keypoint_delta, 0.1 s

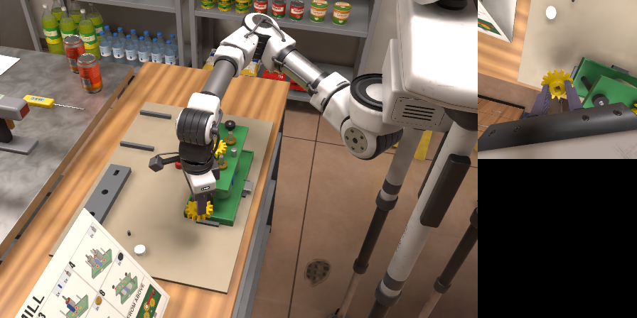R -69 788 694, 0 100 0, -35 0 94, 29. Base. Camera 938, 2 68 73, 100 -3 0

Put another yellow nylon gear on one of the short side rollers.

R512458538488499526515499474
